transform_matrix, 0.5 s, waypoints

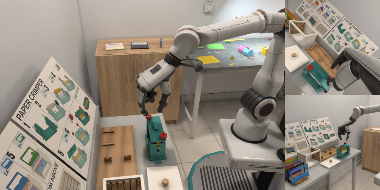R 537 190 176, 1 -1 -100, 91 42 0, 20, tips 21 37 177, 21 97 178, 9 60 103, -14 56 93, -30 55 84. Base. Camera 511 891 678, 8 -85 -53, -100 -9 -1
matrix: -0.416 0.910 0.006 0.537 0.909 0.416 -0.011 0.190 -0.012 0.001 -1.000 0.176; gripper: 0.020; thumb: 0.021 0.037 0.177; index: 0.021 0.097 0.178; middle: 0.009 0.060 0.103; ring: -0.014 0.056 0.093; little: -0.030 0.055 0.084
base: 0.000 0.000 0.000

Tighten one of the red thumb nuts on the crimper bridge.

matrix: -0.873 0.487 0.005 0.515 0.488 0.873 0.003 0.229 -0.002 0.005 -1.000 0.176; gripper: 0.021; thumb: 0.020 0.036 0.177; index: 0.021 0.096 0.179; middle: 0.009 0.062 0.106; little: -0.030 0.056 0.085
